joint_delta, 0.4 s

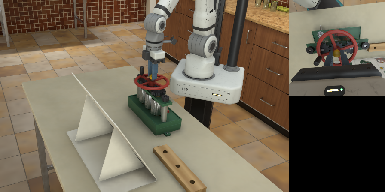R joints 26 4 132 0 44 19, 371 -154 213, -1 0 -100, 70 71 -1, 23. Torso joints 510. Base. Camera 1589 195 776, -84 -26 -47, -32 95 4

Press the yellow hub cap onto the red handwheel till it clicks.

R500508505500486500477 B500500500
